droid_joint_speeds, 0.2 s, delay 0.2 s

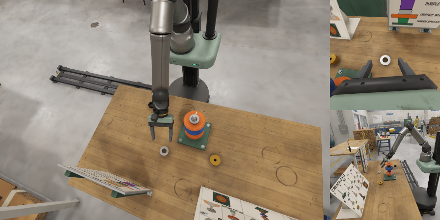R joints -11 34 -6 116 -24 -16 21, 647 80 885, 69 14 -71, 21 -98 1, 75. Torso joints 495. Base. Camera 801 279 1632, -36 -28 -89, -33 93 -16

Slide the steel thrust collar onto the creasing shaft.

[0.11, 0.14, 0.07, -0.07, -0.23, -0.14, -0.04, 0.32, 0.000, 0.000, 0.000, 0.00]
